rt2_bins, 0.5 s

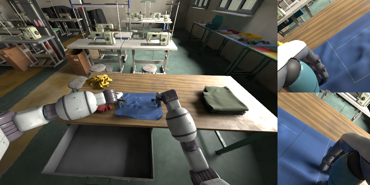R 690 -172 821, 0 0 -100, 100 -3 0, 25, tips 22 35 153, 30 81 155, 6 80 154. L 691 162 821, 1 1 -100, -100 2 -1, 27, tips 21 -32 153, 30 -78 155, 6 -79 154. Base. Head 0 45. Camera 182 0 1471, 71 0 -71, 0 -100 0

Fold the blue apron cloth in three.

0 128 128 128 128 128 128 234 128 133 128 128 123 128 128 124 128 128 128 129 128 128 128 239 127 124 128 128 135 128 128 134 128 128 128 128 128 128
